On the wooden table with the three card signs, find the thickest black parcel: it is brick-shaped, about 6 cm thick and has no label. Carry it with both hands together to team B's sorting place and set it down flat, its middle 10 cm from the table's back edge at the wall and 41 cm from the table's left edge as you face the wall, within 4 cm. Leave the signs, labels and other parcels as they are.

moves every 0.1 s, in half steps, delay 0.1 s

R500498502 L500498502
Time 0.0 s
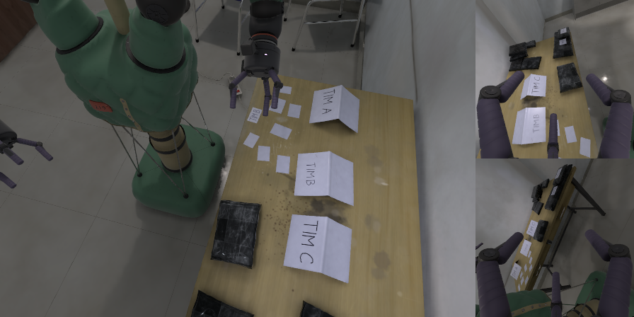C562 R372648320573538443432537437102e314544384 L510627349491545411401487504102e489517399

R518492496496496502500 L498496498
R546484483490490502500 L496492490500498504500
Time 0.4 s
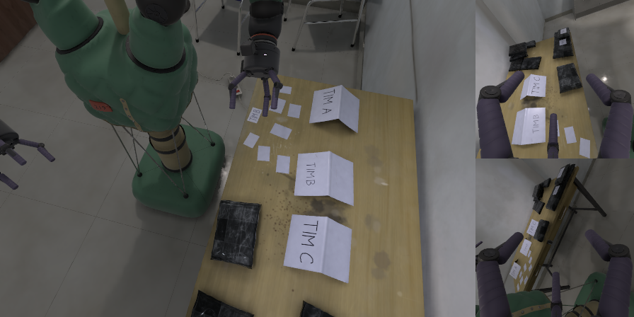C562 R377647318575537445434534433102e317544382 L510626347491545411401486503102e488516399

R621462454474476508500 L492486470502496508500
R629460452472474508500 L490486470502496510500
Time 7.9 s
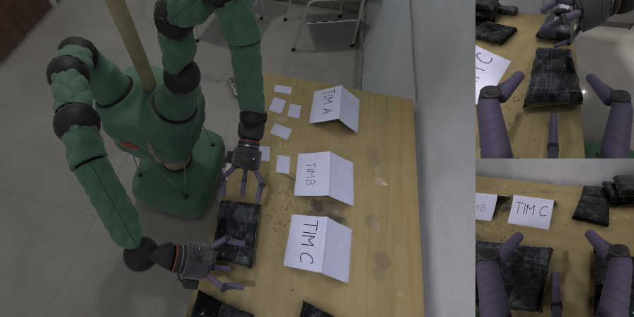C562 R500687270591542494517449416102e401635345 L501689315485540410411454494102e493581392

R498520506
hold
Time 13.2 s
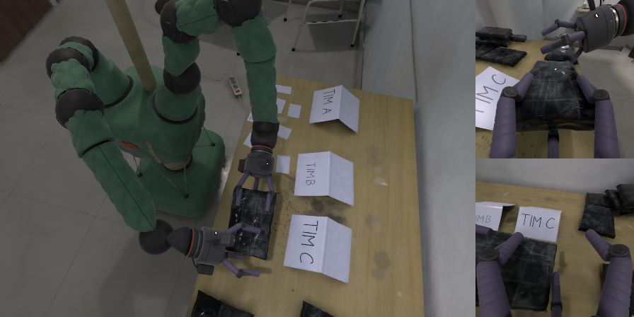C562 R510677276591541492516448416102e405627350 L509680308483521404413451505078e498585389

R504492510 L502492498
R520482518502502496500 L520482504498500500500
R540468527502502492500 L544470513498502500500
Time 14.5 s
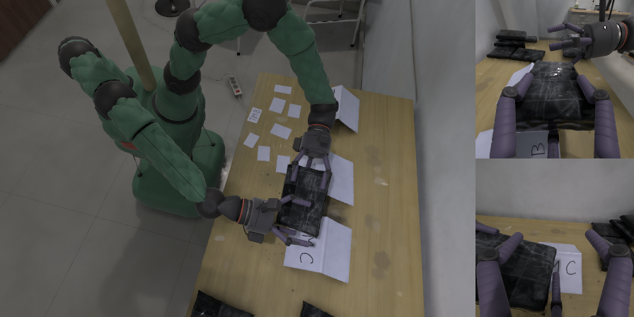C562 R546670294596517480493443418102e426635364 L552674324471522407414450515078e516593393

R605500562502506490500 L631504542506498526500
R589504559502504494500 L625510536511494536500
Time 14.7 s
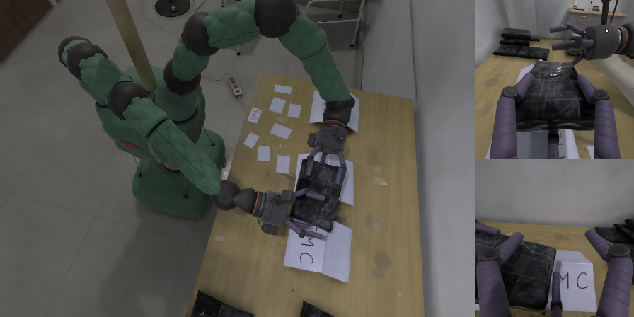C562 R555670298596514477489443418102e432641367 L563674328469522408417447515078e522599394

R567502553 L616518528513490542500
R547502547504502498500 L608526522513488544500
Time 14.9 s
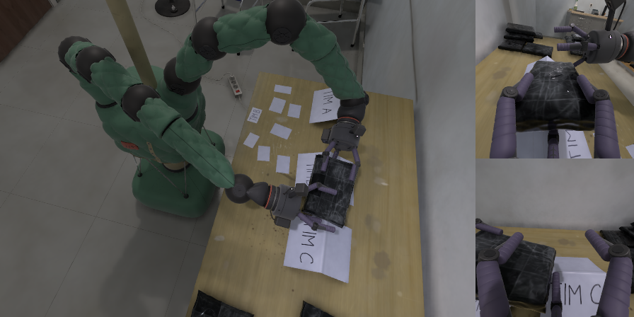C562 R562671302596513476487443419102e436645369 L572675331467522408422438513078e528605394

R531498541 L602534516513486542500
R521496536 L598540514513488538500
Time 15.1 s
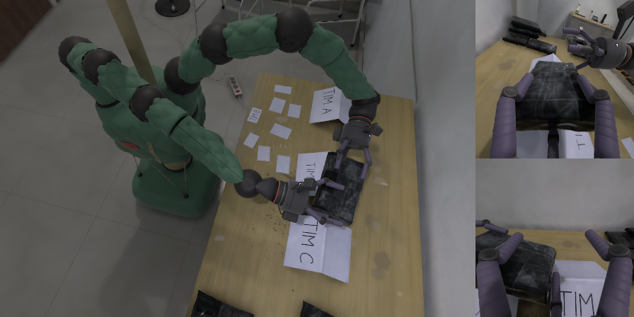C562 R566671305596513476487444418102e438647371 L581678333466522408430429509078e533612395

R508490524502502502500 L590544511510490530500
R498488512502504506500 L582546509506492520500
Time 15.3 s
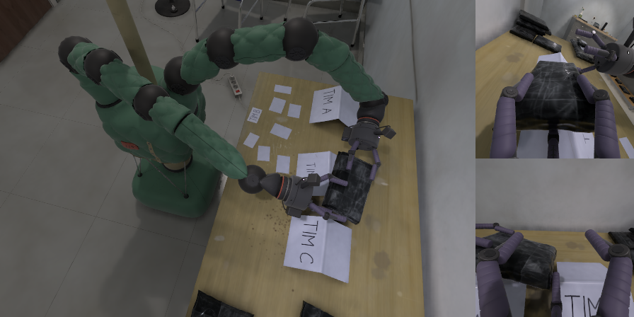C562 R568671307596513476487444418102e439647373 L589681334467522408438422504078e538619396

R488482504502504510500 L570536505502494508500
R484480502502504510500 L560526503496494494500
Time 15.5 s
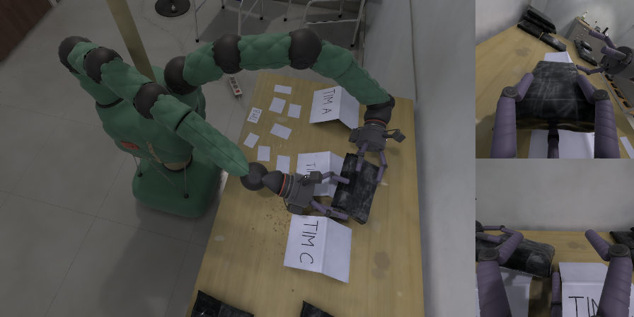C562 R568670308596514475486445418102e439644373 L595686334467522408442419501078e541627396

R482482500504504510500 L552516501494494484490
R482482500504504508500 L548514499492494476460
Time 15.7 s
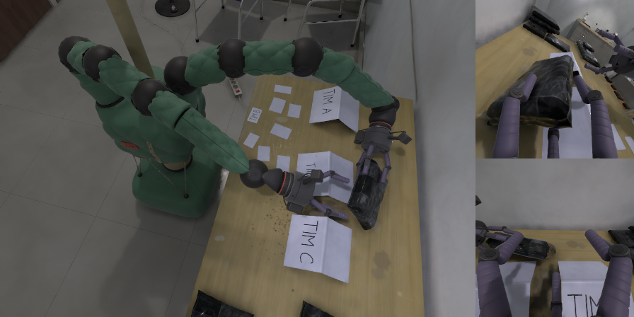C562 R567669308595517474487445418102e438640373 L600687334468521408441419502069e543631396

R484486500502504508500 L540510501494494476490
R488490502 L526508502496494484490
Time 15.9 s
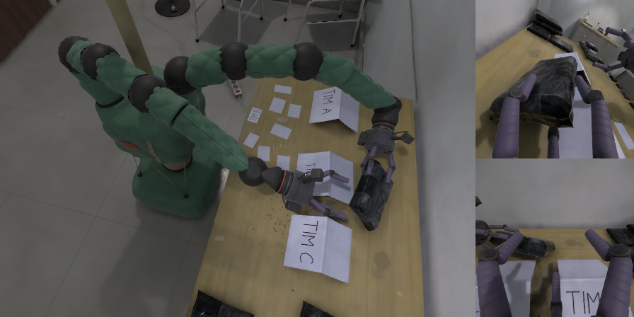C562 R566668307594520473487446417102e437637373 L603688334471521407436424503069e544634397

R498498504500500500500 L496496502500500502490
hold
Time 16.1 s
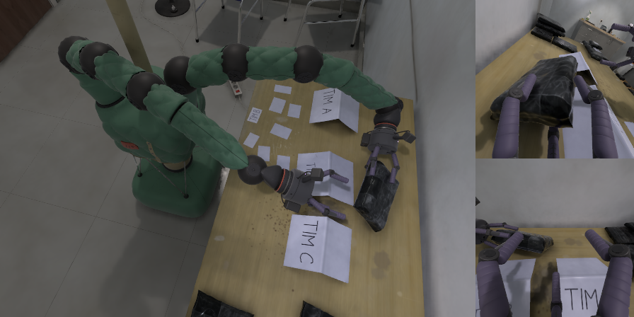C562 R565668307594521472488445417102e437636373 L606688334473520406432427504068e544635397

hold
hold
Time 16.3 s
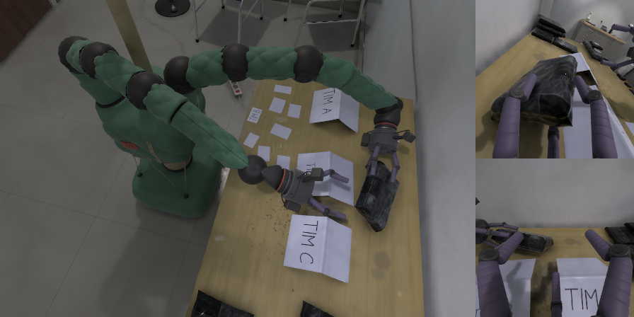C562 R566668307594521472488446417102e438637373 L605688334472520406434425504067e544634397

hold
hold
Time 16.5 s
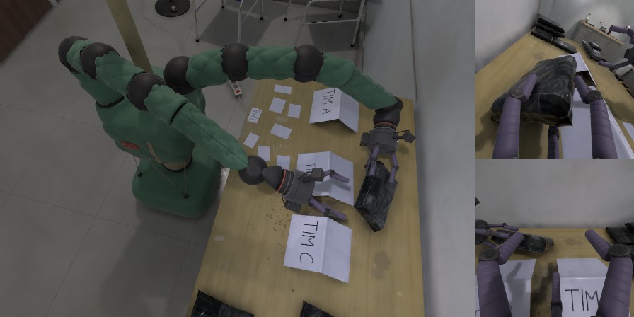C562 R566668307594520473487446417102e438637373 L604688334471520406434425504067e544634397

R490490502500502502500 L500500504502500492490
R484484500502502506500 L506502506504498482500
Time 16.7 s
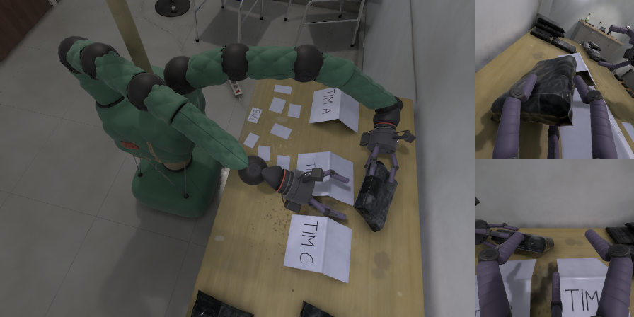C562 R566668307594520472487446417102e438637373 L604688334471520406434425504067e544634397

R474476498502504510500 L512500508504498470500
R466474497504506512500 L518498510503496460500
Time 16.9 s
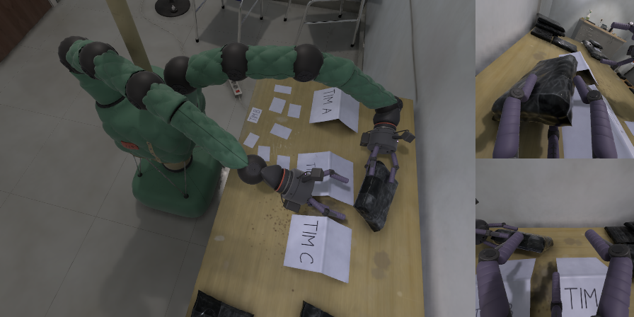C562 R564666307593523472488446417102e437634373 L605688334473522406429429504067e544633397

R456474499504506514500 L520498512503496456500
R448474499504508514500 L522498512503496452500
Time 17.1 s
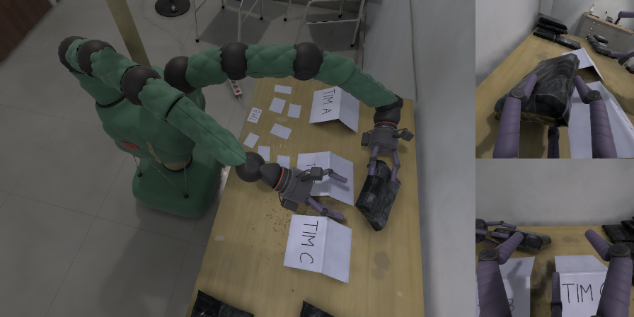C562 R562665306592526470488447416102e435628373 L607688335477525406422438503066e543632397

R446474501504506514500 L524500512503498452500
R448478503502506512500 L524504514501498452500
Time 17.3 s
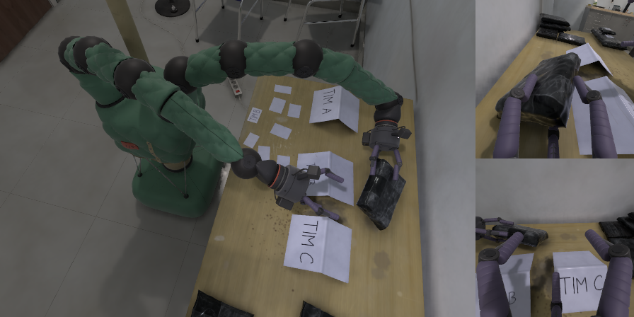C562 R558663306590530469488447416102e432622373 L608688336481527406414448503066e543630398

R462486505502504510500 L524508516499498452500
L524512516497500452500
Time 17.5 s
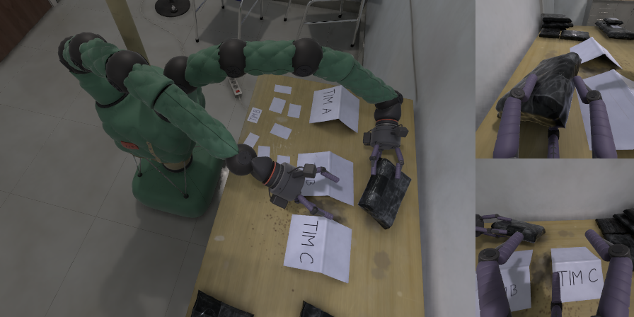C562 R554661306589532468489447416102e430618373 L610688337484528405409460503066e543630398

L524516518495500454500
L522520518495500456500
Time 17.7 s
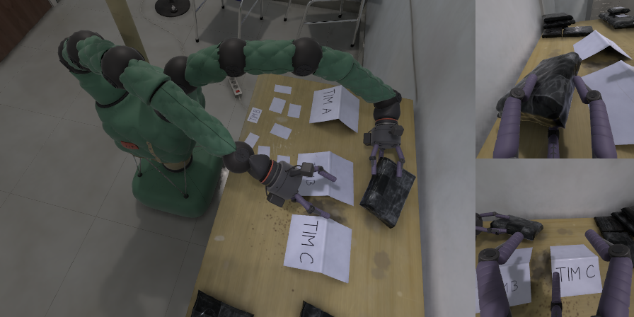C562 R553661306588534468489447416102e430616374 L612689338487527405404472505066e543631399

L518520518495500462500
L512518516497500468500
